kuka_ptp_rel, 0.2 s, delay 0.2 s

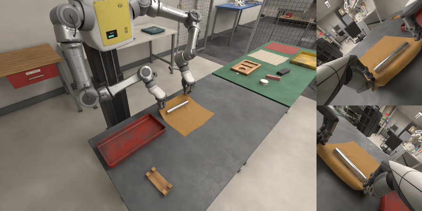R joints 15 16 -64 111 -15 -90 69, 462 -9 51, 1 0 -100, 100 -1 1, 0, tips 17 41 135, 27 52 135, 8 53 136, -11 51 131. L joints 46 63 -77 113 -155 45 -115, 504 214 53, 1 -1 -100, -94 35 -1, 0, tips 17 -43 135, 26 -55 136, 3 -50 135, -11 -50 131. Torso joints 897. Base. Camera 928 -569 686, -50 57 -65, 76 65 -2

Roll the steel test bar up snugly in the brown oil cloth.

R: PTP_REL {A1 1.90, A2 0.32, A3 2.06, A4 -1.80, A5 2.44, A6 1.45, A7 -1.00}
L: PTP_REL {A1 2.41, A2 -1.56, A3 -0.67, A4 -3.87, A5 3.07, A6 -1.51, A7 -2.00}
